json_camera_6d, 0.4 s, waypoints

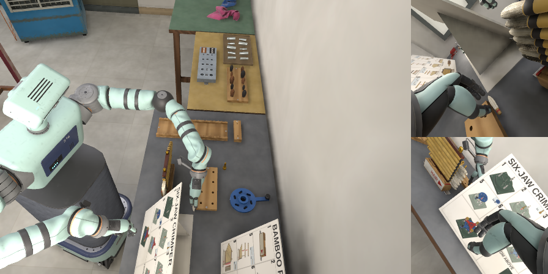R -275 325 927, -5 62 79, 98 -11 14, 21, tips 13 23 104, 17 57 106, 3 56 105. L -46 249 1091, -4 63 77, 4 -77 64, 21, tips 12 -22 105, 18 -56 106, 4 -57 105. Base. Camera 1063, 5 -62 -78
{"right": {"position": [-0.275, 0.325, 0.927], "rotation": [-0.170, -0.781, 0.601, 0.984, -0.107, 0.140], "gripper": 0.021, "thumb": [0.013, 0.023, 0.104], "index": [0.017, 0.057, 0.106], "middle": [0.003, 0.056, 0.105]}, "left": {"position": [-0.046, 0.249, 1.091], "rotation": [-0.998, -0.055, -0.011, 0.035, -0.771, 0.635], "gripper": 0.021, "thumb": [0.012, -0.022, 0.105], "index": [0.018, -0.056, 0.106], "middle": [0.004, -0.057, 0.105]}, "base": [0.000, 0.000, 0.000]}

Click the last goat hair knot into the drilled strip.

{"right": {"position": [-0.275, 0.325, 0.927], "rotation": [-0.169, -0.782, 0.599, 0.985, -0.106, 0.139], "gripper": 0.021, "thumb": [0.012, 0.022, 0.104], "index": [0.017, 0.056, 0.106], "middle": [0.003, 0.056, 0.105]}, "left": {"position": [-0.046, 0.257, 1.097], "rotation": [-0.998, -0.060, -0.017, 0.035, -0.769, 0.639], "gripper": 0.057, "thumb": [0.013, -0.004, 0.105], "index": [0.018, -0.074, 0.106], "middle": [0.004, -0.074, 0.106]}, "base": [0.000, 0.000, 0.000]}
